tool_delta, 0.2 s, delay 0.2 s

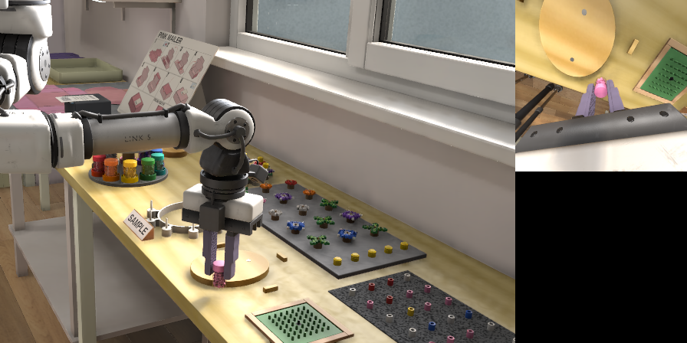R -35 443 886, -1 100 -1, 92 0 -39, 21. Base. Camera 488, 2 31 95, 100 -5 0

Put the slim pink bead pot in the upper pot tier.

R549467445500500500495 B500500500
